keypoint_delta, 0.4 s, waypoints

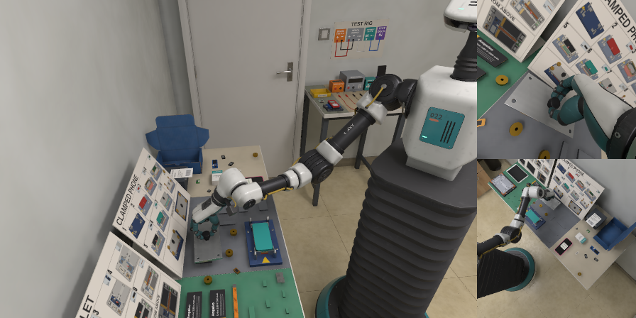R -143 759 713, 0 100 0, -99 0 -15, 20, tips 15 31 123, 24 65 125, 6 65 125, -9 41 57, -21 41 52. Base. Camera 839, -2 54 84, 100 4 0

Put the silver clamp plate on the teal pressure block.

R600479513486501496516501502t501518494i499492498m500491497r499503498l500500500 B500500500
